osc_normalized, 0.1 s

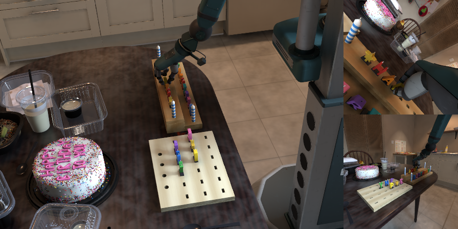R 183 558 82, 18 5 -98, 1 100 6, 0, tips 15 35 124, 16 57 126, 7 44 72. Base. Camera -1138 700 1016, 77 -9 -63, -16 -99 -6

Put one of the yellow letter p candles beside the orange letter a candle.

[0.000, 0.000, 0.000, 0.000, 0.000, 0.000, 1.00, 0.000, 0.000, 0.000, 0.000, 0.000, 0.000, 0.000, 0.000, 0.000, 0.000, 0.000, 0.000]
